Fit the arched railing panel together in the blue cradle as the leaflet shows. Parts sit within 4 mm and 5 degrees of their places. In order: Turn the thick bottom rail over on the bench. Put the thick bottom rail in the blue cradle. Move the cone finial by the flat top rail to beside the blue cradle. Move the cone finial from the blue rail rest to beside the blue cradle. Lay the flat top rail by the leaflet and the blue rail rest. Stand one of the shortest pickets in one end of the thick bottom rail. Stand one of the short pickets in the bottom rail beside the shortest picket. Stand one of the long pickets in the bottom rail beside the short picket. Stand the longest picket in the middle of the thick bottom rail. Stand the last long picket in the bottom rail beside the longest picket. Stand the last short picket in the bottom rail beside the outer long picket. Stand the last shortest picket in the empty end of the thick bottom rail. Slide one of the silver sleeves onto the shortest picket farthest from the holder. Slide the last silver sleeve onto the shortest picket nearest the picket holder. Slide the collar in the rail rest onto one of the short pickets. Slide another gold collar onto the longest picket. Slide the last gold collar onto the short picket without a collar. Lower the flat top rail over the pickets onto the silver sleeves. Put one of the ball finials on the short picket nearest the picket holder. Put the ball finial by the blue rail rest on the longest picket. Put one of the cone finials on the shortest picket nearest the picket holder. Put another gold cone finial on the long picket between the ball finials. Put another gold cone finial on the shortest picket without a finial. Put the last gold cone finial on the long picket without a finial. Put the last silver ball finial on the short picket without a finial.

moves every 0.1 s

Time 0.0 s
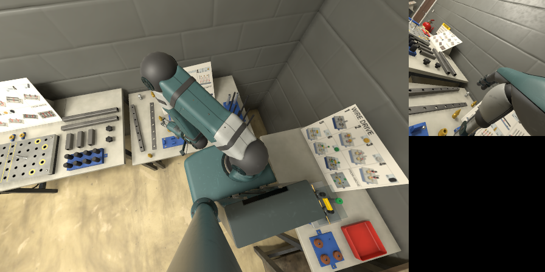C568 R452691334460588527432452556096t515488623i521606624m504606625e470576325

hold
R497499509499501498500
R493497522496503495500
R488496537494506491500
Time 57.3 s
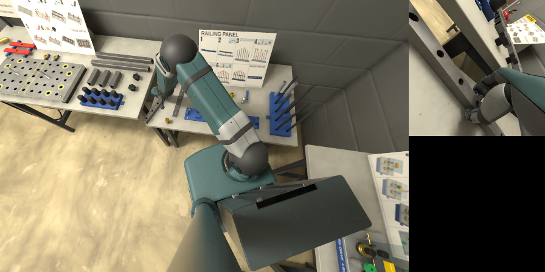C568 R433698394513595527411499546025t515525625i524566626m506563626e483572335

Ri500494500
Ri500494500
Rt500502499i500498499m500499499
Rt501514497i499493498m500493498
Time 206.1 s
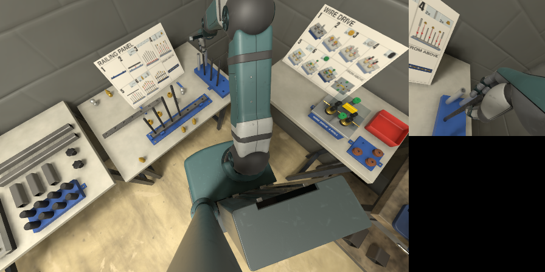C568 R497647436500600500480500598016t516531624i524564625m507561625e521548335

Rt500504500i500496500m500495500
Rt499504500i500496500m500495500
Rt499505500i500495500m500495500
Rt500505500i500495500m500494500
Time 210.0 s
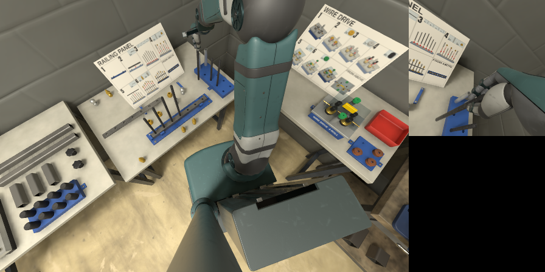C568 R490629415501600502470499595003t515537624i524555625m507555626e522534315

R477502452500492500500
R476504452499492500500
R477505452499492500500
R477506453499493500500
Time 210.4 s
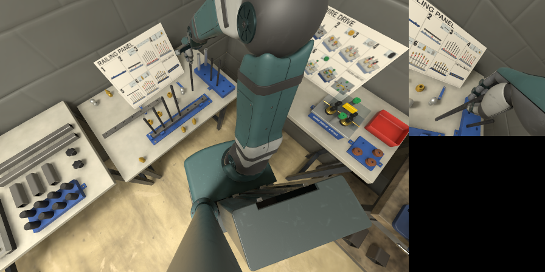C568 R481630396501600502460499592003t515537624i524555625m507555626e523529303

R478507456499493501500
R479507459499493501500
R482507464498494500500
R484506470498495500500m499492495
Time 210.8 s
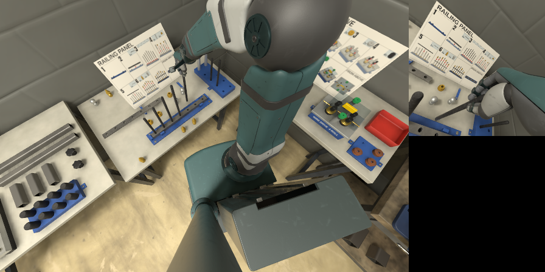C568 R474634380501600501452500588003t515537624i524555625m507555626e524527295

R487504477499496501500
R490503483499497501500
R494501489
R496501494
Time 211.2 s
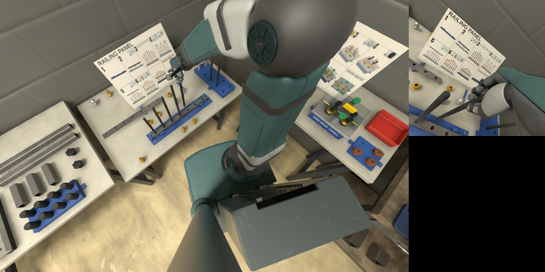C568 R471635374500600500449500586003t515537624i524555625m507555626e524527293

R498500497500499500500
hold
hold
hold
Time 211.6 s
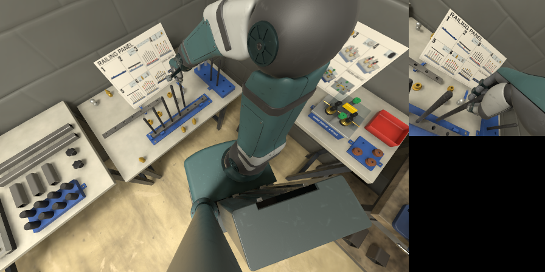C568 R470635373500600500448500585003t515537624i524555625m507555626e524527292

R502500498
R506501496500501500500
R509501494
R510502493500502500500
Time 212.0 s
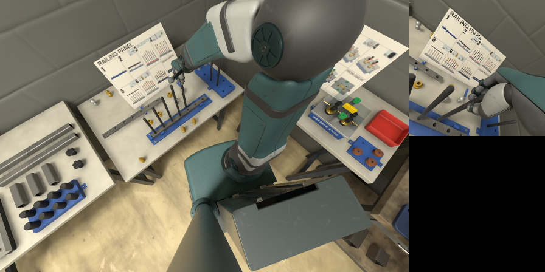C568 R472635372500600500449500586003t515537624i524555625m507555626e525526291

R509503494
R507504496
R504505498
R502506499
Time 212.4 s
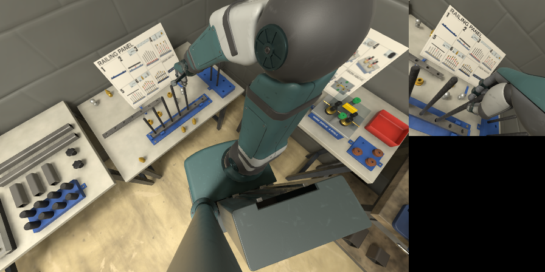C568 R475638370500600500450500587003t515537624i524555625m507555626e526526290

R501506499
R501505500
R500503500
hold
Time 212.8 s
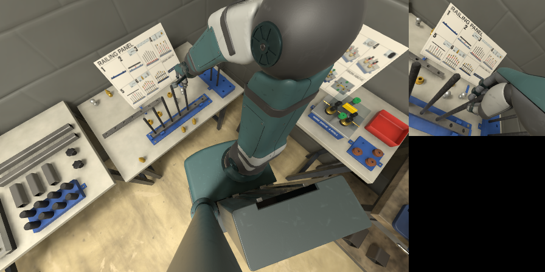C568 R475640370500600500450500587003t515537624i524555625m507555626e525526292

hold
hold
R500504499
R499508498
R498510497500499500500
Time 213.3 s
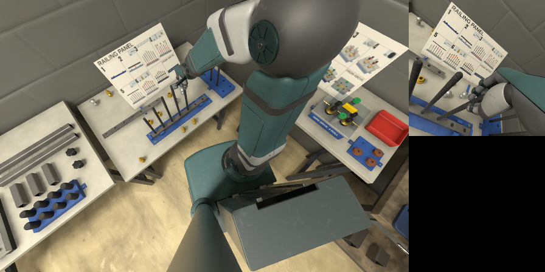C568 R475642370500600500450500586003t515537624i524555625m507555626e524527293

R497509497
hold
hold
hold
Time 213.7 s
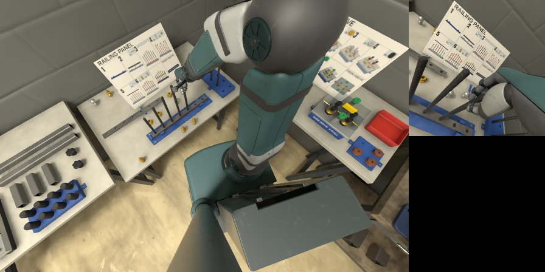C568 R474644369500600500449500586003t515537624i524555625m507555626e523527294

R500500499t501509497i499496499m499494497
Rt500503499i500499499m500498499
Rt500499500i500501500m500501500
Rt500497500i500503500m500503500
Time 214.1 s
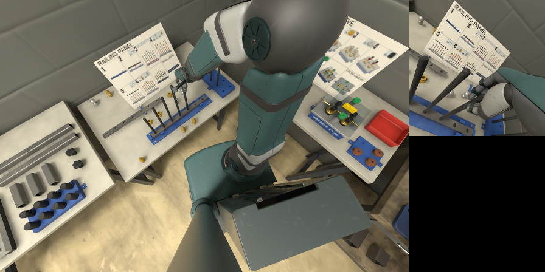C568 R474644369500600500449500586005t515536625i524556625m507556626e523527294

Rt500495500i500505500m500505500
Rt500485499i500514500m500517499
Rt500488500m500514499
Rm499509500
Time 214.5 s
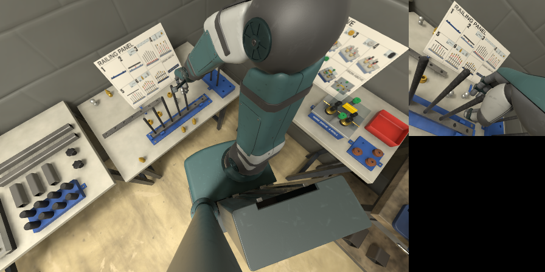C568 R474644369500600500449500586029t515525624i524568625m507570625e523527294

Rt500498500
Ri499501500
hold
hold
hold
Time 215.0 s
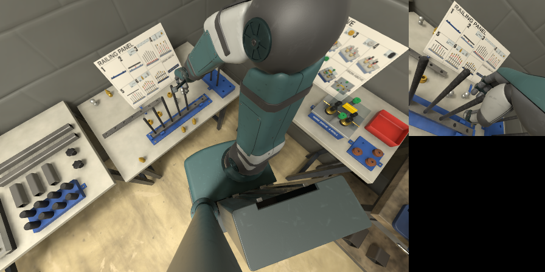C568 R474644369500600500449500586034t515523624i523571625m506572626e523527294

R500487501t500494500i500506500m500506499
R500474501
R500467500m500505500
R502469501
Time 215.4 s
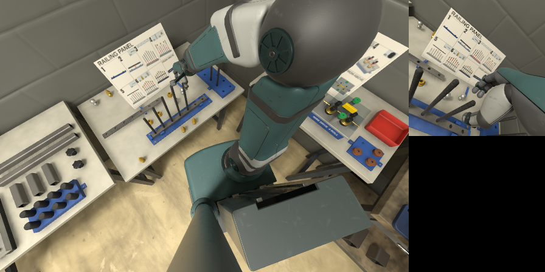C568 R474636369500600500449500586044t515518624i524577625m506577625e526526289

R510478511500503500500
R520487521500506499500
R530493531500509499500
R536494537501510499500
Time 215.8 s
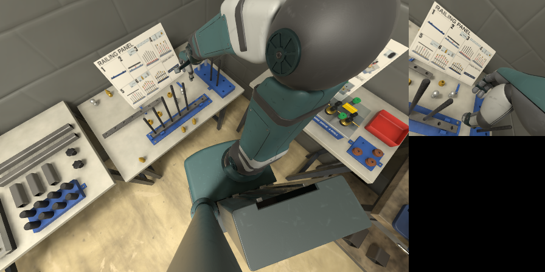C568 R483629378501600500457500590045t515517624i524577625m506578625e528525287

R539496540501511499500
R541498541501511499500
R542503541500511499500
R542508540500511499500
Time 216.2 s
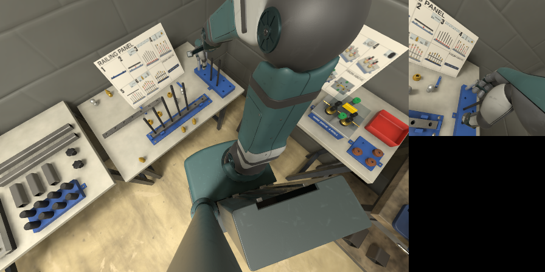C568 R498629394502600500472501596045t515517624i524577625m506578625e528527295

R542512539500512500500
R541515539501512501500
R540516537501511501500
R537517534501510501500
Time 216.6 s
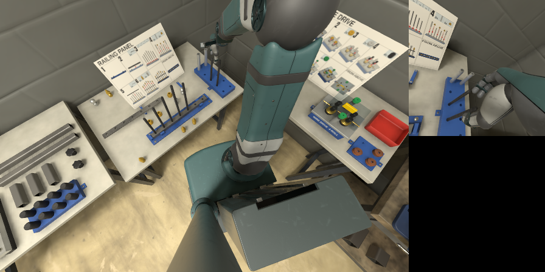C568 R513634409500600500487500599045t515517624i524577625m506578625e529531308

R528517524501507501500
R518515514501504500500
R509509506500502500500
hold
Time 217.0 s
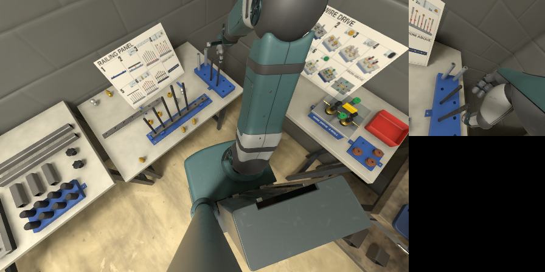C568 R519639415500600500493500600045t515517624i524577625m506578625e530534316

hold
hold
R501508500t500505500i500496500m500495500
R501517501
R501526501t500505500i500496500m500495500
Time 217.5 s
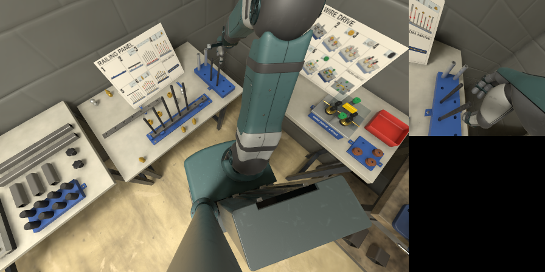C568 R519642415500600500493500600039t515520624i524574625m506574625e530535318

R500529500t500504500i500496500m500495500
R500527499t500503500i500496500m500495500
R500521499t500503500i500496500m500495500
R500511500t500504500i500496500m500495500
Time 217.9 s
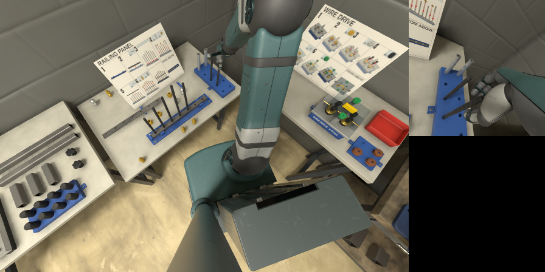C568 R519653415500600500493500600030t515524624i524570625m506568625e530538324

Ri500496500m500495500
Rt500504500i500496500m500495500
Rt500504500i500496500m500495500
Rt500504500i500496500m500495500
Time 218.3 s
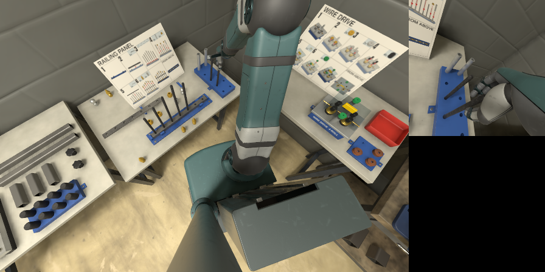C568 R519654415500600500493500600020t516528624i524565625m506562626e529539325

Rt500504500i500496500m500495500
Rt500504500i500496500m500494500
Rt499504500i500496500m500494500
Rt499504500i500496500m500494500
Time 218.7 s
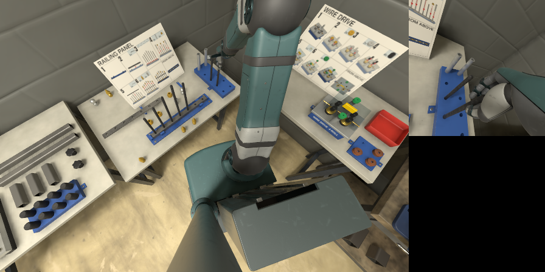C568 R519654415500600500493500600010t515533624i524560625m506556626e529539325

Rt500504500i500496500m500495499
Rt500499500i500496500m500499499
Rt500501500i500499500m500499500
Rt500506498i500498499m500498499
Rt501511497i499498499m500495498
